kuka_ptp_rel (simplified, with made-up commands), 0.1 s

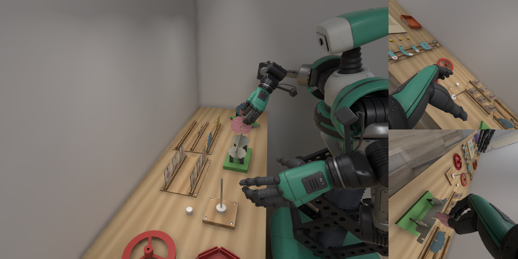R joints 98 34 -75 131 63 -75 2, 412 40 182, 51 -14 -85, 10 99 -10, 0, tips 16 42 123, 21 56 123, 5 55 121, -10 40 66, -21 39 60. L joints 5 27 69 132 76 -98 61, 366 444 237, 57 -69 -45, -69 -70 20, 96, tips 15 12 123, 21 -106 124, 4 -106 125, -13 -107 122, -28 -104 102. Torso joints 179. Base. Camera 414 872 561, 23 -86 -45, -97 -24 -4

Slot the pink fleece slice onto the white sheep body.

R: PTP_REL {A1 -0.88, A2 0.86, A3 0.44, A4 -0.52, A5 1.47, A6 1.51, A7 -1.86}
R: GRIP(0.5)
L: PTP_REL {A1 0.00, A2 0.01, A3 -0.04, A4 0.06, A5 -0.03, A6 0.01, A7 0.06}
